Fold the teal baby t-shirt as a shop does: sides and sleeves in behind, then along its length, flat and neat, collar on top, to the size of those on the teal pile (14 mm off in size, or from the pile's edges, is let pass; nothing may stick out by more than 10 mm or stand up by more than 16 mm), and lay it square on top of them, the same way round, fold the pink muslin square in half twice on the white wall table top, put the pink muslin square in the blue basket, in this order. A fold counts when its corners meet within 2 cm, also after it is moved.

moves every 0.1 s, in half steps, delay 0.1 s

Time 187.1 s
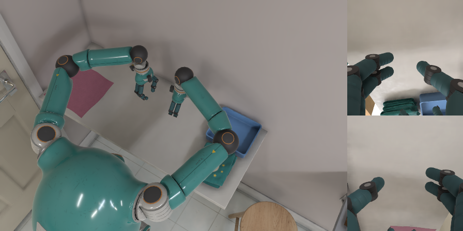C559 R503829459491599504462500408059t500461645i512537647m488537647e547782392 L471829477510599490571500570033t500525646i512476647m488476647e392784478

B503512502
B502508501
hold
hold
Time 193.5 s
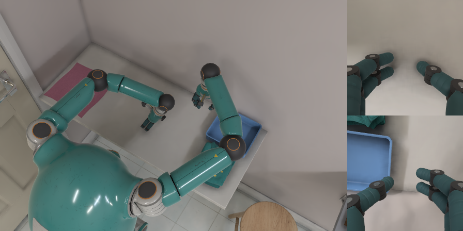C559 R534822455500600500407500536031t500475645i512524647m488524647e551776383 L472865457463592512552510585033t500525645i512476647m488476647e422797470

L533508478
L528508483
L516508489
hold
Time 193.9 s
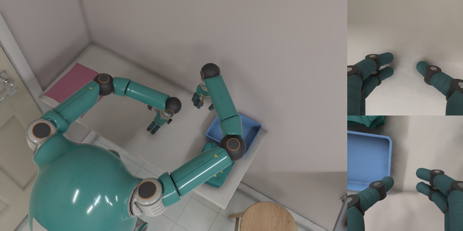C559 R534822455500600500407500536031t500475645i512524647m488524647e551776383 L478865454463592512552509585032t500525645i512476647m488476647e428798465

hold
hold
L502494498e504480499
L500478498498498500500e502462502
L498464500500490498500e495464507
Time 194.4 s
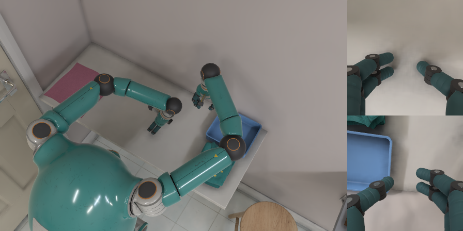C559 R534822455500600500407500536031t500475645i512524647m488524647e551776383 L479864453463592512552510585034t500527646i512476647m488476647e429796465

L494462501501482496500t500499500e488474510
L489460506501476494500t500498499
L486460511503474493500
L478464514503472493500
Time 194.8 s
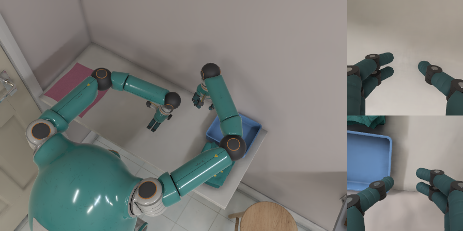C559 R534822455500600500407500536031t500475645i512524647m488524647e551776383 L478856454465593509542507591035t500527646i512476647m488476647e426789467

L472466515503472493500
L468468517503470493500
L465472520503470493500
L459478523503470493500
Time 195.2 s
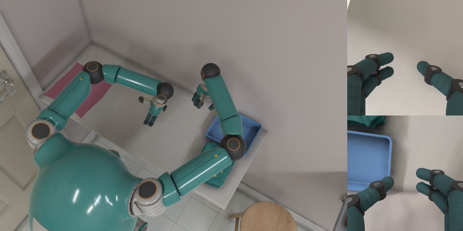C559 R534822455500600500407500536031t500475645i512524647m488524647e551776383 L472849457469595504522503598033t500526645i512476647m488476647e418786472

L457480523505468493500
R500500500 L455484524505466493500e439482522
L453486524503466493500
L452488526503466493500
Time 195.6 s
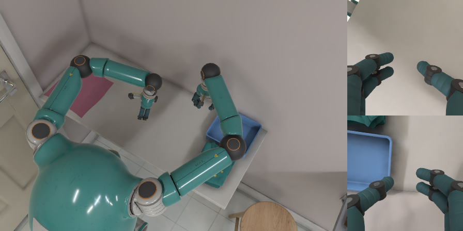C559 R534822455500600500407500536031t500475645i512524647m488524647e551776383 L463845462474597500498499600033t500526645i512476647m488476647e405782478

L452490526505466493500
L450494527505466493500
L450494527505468491500
L450496527505468491500
